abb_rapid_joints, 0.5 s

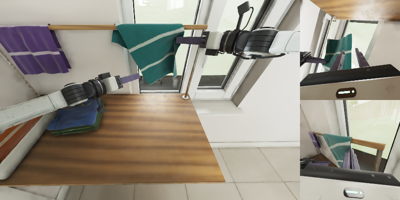R joints 124 47 -129 92 -141 -11 -95, 676 -127 336, 70 70 -15, 66 -71 -23, 2. L joints 67 51 -76 108 -155 19 -99, 630 79 186, 76 -62 -20, 48 74 -47, 44. Torso joints 273. Base. Head 0 42. Camera 154 0 468, 74 0 -67, 0 -100 0
T_ROB_R: MoveAbsJ [124.1,47.1,-128.7,91.7,-140.7,-10.7,-94.9], vmax, fine, tool0;
T_ROB_R: g_MoveTo 2.0;
T_ROB_L: MoveAbsJ [67.3,51.5,-75.9,107.6,-155.1,19.1,-99.1], vmax, fine, tool0;
T_ROB_L: g_MoveTo 44.2;
Set_torso [272.6];
Set_base [0.0,0.0,0.0];
Set_head [0.0,42.0];

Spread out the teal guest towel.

T_ROB_R: MoveAbsJ [124.2,47.1,-128.9,91.6,-140.7,-10.8,-94.8], vmax, fine, tool0;
T_ROB_R: g_MoveTo 0.0;
T_ROB_L: MoveAbsJ [45.6,34.1,-54.5,102.1,-163.5,28.6,-106.9], vmax, fine, tool0;
Set_torso [271.6];
Set_base [-0.2,0.0,0.0];
Set_head [-0.1,42.0];
